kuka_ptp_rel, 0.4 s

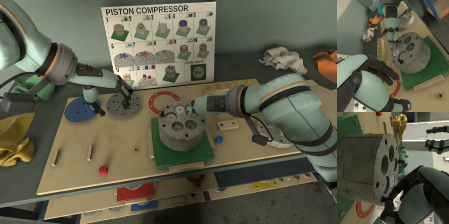R joints 50 44 -19 135 84 -92 -6, 482 -88 136, 65 5 -76, -1 100 6, 1, tips 14 28 90, 16 45 92, 6 37 57. L joints 106 82 -71 129 122 -63 26, 430 115 198, -1 0 -100, -44 90 1, 38, tips 13 -13 105, 18 -64 106, 3 -64 105. Torso joints 155. Base. Head -1 37. Camera 206 -1 460, 63 -1 -78, -2 -100 0

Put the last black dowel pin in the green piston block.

R: GRIP(9.2)
R: SET_thumb({thumb_x -0.2, thumb_y -5.7, thumb_z 0.1})
R: SET_index({index_x -1.0, index_y 7.3, index_z 0.2})
R: SET_middle({middle_x 0.0, middle_y 0.0, middle_z 0.9})
L: GRIP(38.5)
